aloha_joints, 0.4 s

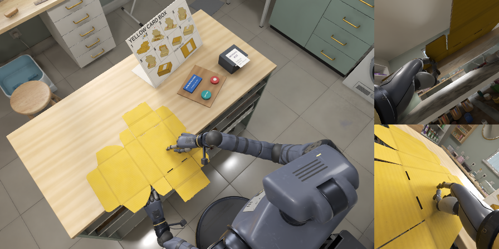R joints 17 14 -38 103 19 -57 5, 512 8 852, 17 15 -97, 77 60 23, 0, tips 33 78 94, 29 114 119, 6 40 64, -10 37 58, -22 37 54. L joints -14 -1 19 78 134 -54 -135, 464 235 790, 86 -30 -41, -38 14 -91, 0, tips 33 -78 95, 29 -110 121, 6 -40 64, -10 -38 59, -22 -37 55. Torso joints 749. Base. Camera 159 260 2025, 34 -28 -90, -66 -75 -1
[-0.246, -0.011, 0.328, 1.363, 2.347, -0.951, -2.355, 0.00, 0.033, -0.078, 0.095, 0.029, -0.110, 0.121, 0.006, -0.040, 0.064, -0.010, -0.038, 0.059, -0.022, -0.037, 0.055, 0.298, 0.240, -0.670, 1.796, 0.331, -0.999, 0.082, 0.00, 0.033, 0.078, 0.094, 0.029, 0.114, 0.119, 0.006, 0.040, 0.064, -0.010, 0.037, 0.058, -0.022, 0.037, 0.054, 0.749, 0.000, 0.000, 0.000]

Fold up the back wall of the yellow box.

[-0.272, -0.001, 0.312, 1.442, 2.319, -0.890, -2.299, 0.00, 0.033, -0.078, 0.095, 0.028, -0.110, 0.121, 0.006, -0.040, 0.064, -0.010, -0.038, 0.059, -0.022, -0.037, 0.055, 0.311, 0.233, -0.680, 1.768, 0.332, -1.034, 0.079, 0.00, 0.033, 0.079, 0.094, 0.028, 0.097, 0.125, 0.005, 0.040, 0.064, -0.010, 0.037, 0.058, -0.022, 0.037, 0.054, 0.748, 0.000, 0.000, 0.000]
